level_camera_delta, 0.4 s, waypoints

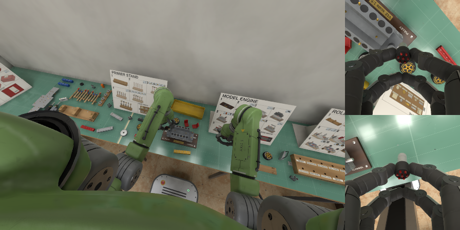R 279 654 240, -1 100 0, 86 1 -50, 13, tips 18 -14 146, 18 15 146, -18 5 142, -18 -5 142. L -41 661 331, -1 100 -1, -90 -1 -44, 13, tips 19 15 146, 18 -14 146, -18 -5 142, -18 5 142. Base. Camera 846, 0 85 52, 100 0 0

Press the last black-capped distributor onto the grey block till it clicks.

R501500500500500500487t500521490i500469484m500480488r500520488 L634516481499518500487t500479489i500530484m500519488r500481488 B500500500
